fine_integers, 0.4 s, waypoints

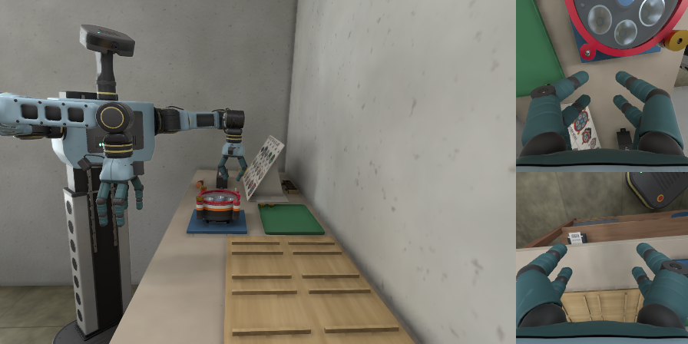R 501 -163 162, 2 1 -100, -66 75 -1, 87, tips 19 -52 131, 19 52 131, -19 52 131, -19 -52 131. L 381 318 151, -1 0 -100, -80 -60 1, 33, tips 19 25 132, 19 -25 131, -19 -24 131, -19 24 131. Base. Camera 1146 -446 422, -62 75 -23, 76 65 5
50093,-16307,16226,-11020,29245,-12,8739,1868,-5196,13113,1857,5162,13129,-1857,5161,13138,-1857,-5183,13144,38118,31849,15142,28067,-13988,-94,3299,1860,2468,13158,1857,-2451,13111,-1857,-2439,13139,-1857,2423,13117,0,0,0

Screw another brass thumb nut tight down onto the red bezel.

50099,-16299,16225,-11020,29245,-4,8773,1868,-5198,13142,1857,5179,13131,-1857,5190,13140,-1857,-5193,13157,40071,37342,12442,31322,-1769,-42,3292,1860,2468,13162,1857,-2449,13154,-1857,-2479,13147,-1857,2462,13125,2,17,2
